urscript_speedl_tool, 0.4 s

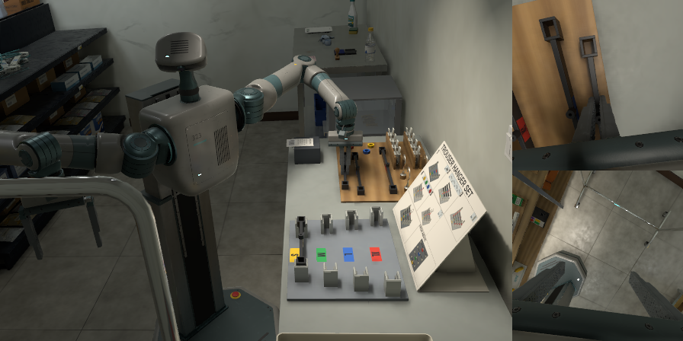R -508 690 979, 0 100 0, -97 0 -26, 128. L 281 946 1740, 0 100 0, -99 0 15, 9. Base. Camera 974, -4 47 88, 100 8 0

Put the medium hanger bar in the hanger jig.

speedl(in_tool([-0.001, 0.000, 0.000, 0.00, 0.00, 0.00]), a=5) # right
rq_move(0) # right
speedl(in_tool([0.024, -0.006, -0.189, 0.00, 0.00, 0.00]), a=5) # left
rq_move(255) # left
set_base([0.000, 0.000, 0.000])
